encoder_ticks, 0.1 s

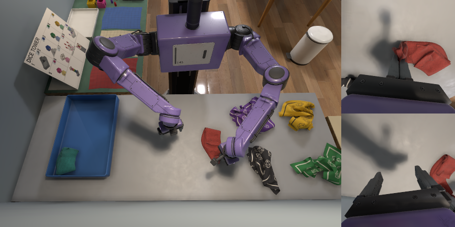R joints 134 29 43 106 -35 -74 56, 478 -138 912, 0 0 -100, -30 95 0, 88. L joints 99 19 68 66 78 91 -58, 609 111 845, 0 0 -100, -96 -28 0, 6. Torso joints 675. Base. Camera 766 -151 1757, -42 2 -91, 8 100 -1
3576,2375,2538,3260,1650,1208,2684,88,3172,2266,2826,2799,2938,3087,1393,6,675,0,0,2048

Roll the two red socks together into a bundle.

3576,2374,2538,3260,1649,1208,2685,88,3199,2299,2841,2890,2922,3102,1381,4,674,0,0,2048
